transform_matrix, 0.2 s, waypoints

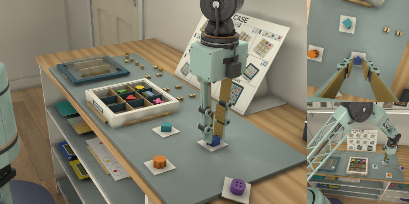R -16 -885 55, 0 0 -100, 84 -54 0, 33. Base. Camera -879 -1059 546, 84 33 -43, 37 -93 0
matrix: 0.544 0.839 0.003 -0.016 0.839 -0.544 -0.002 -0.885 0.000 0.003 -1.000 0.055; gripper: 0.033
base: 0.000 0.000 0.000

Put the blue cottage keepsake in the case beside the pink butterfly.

matrix: 0.544 0.839 0.003 -0.015 0.839 -0.544 -0.002 -0.884 0.000 0.003 -1.000 0.081; gripper: 0.023
